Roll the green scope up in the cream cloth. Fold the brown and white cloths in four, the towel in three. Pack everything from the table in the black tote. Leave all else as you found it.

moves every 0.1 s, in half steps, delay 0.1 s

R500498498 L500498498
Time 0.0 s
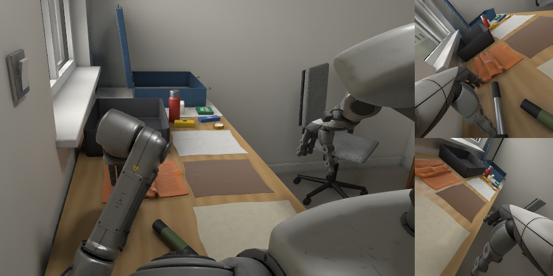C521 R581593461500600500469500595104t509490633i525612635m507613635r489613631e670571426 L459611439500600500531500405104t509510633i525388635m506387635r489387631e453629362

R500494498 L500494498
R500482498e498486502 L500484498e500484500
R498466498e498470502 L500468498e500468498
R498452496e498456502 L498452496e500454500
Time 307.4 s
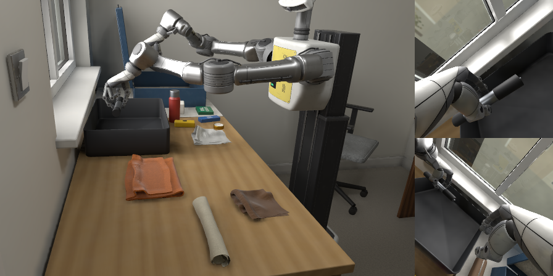C521 R438567659500600500406500466039t514523634i526578635m507578635r489543571e504551739 L417597583500600500598500518021t515469634i526432635m507432635r489453560e517554537

L477536490500498498500t500476492
L479540490t500476492
L481542490t500476492
L483542490502498500500t500476492
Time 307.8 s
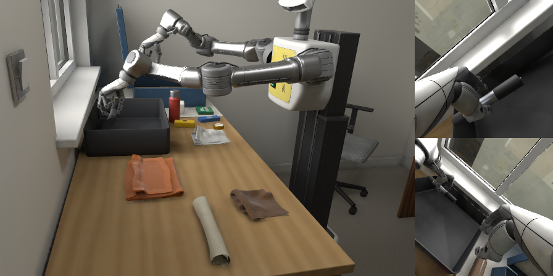C521 R438568659500600500406500466039t514523634i526578635m507578635r489543571e504551739 L412605581501600500598499519021t515469634i526432635m507432635r489453560e516557542

L487544491t500476492
L489546493500500500500t500476492
L491546493500500500500t500476492
L492546495t500476492
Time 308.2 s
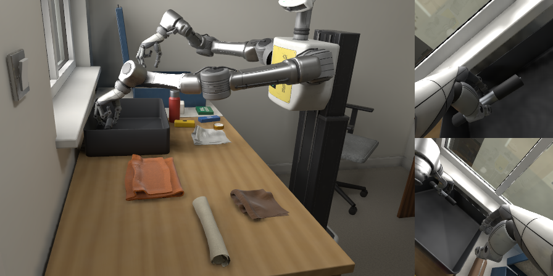C521 R438567659500600500406500466039t514523634i526578635m507578635r489543571e504551739 L408615580502600500598498520021t515469634i526432635m507432635r489453560e515562548

L496544496500500500500t500476492
L498538496t500476492
L500528498500500500500t500476492
L502518498t500476492
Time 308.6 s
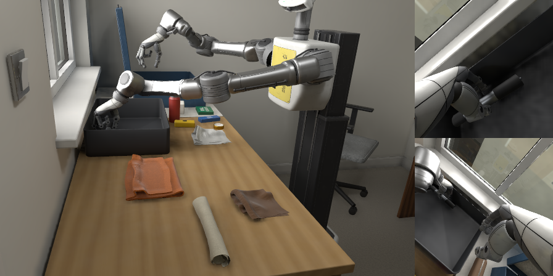C521 R438568659500600500406500466039t514523634i526578635m507578635r489543571e504551739 L406625579503600501598497520021t515469634i526432635m507432635r489453560e515566554

L504510498500500500500t500476492
Lt500476492
Lt500476492
Lt500476492
Lt500476492
Lt500476492
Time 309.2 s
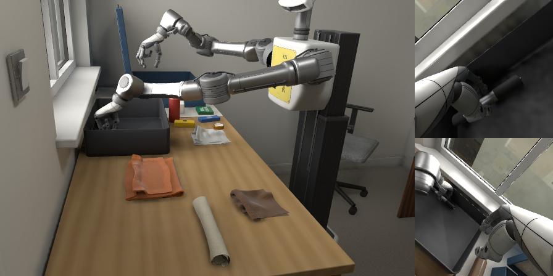C521 R438567659500600500406500466039t514523634i526578635m507578635r489543571e504551739 L406627579503600501598497520021t515469634i526432635m507432635r489453560e515568556

Lt500476492
L508494499t500476492
Lt500476492
Lt500476492
Lt500476492
Lt500476492
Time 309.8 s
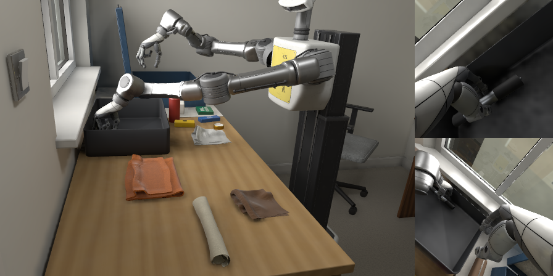C521 R438568659500600500406500466039t514523634i526578635m507578635r489543571e504551739 L407627579503600501598497520021t515469634i526432635m507432635r489453560e515568555

L506498499t500476492
L506502499t500476492
L506504499t500476492
L504506498t500476492
L504506498t500476492
